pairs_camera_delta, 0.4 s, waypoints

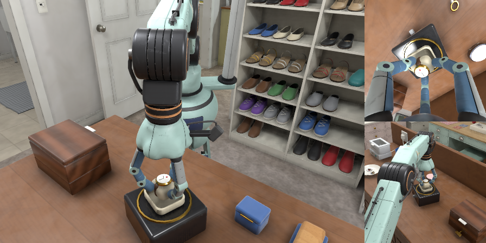R -32 121 508, -1 87 50, -45 44 -78, 39, tips 0 -30 146, 21 12 145, -25 13 146. Camera 1401, 0 -86 -51

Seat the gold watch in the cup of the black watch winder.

position x=+1 y=+11 z=+6 rotation rx=+0.0 ry=-0.2 rz=-0.7 grip=-15 thumb thumb_x=-1 thumb_y=+13 thumb_z=-5 index index_x=-3 index_y=-3 index_z=-1 middle middle_x=+13 middle_y=-15 middle_z=-7
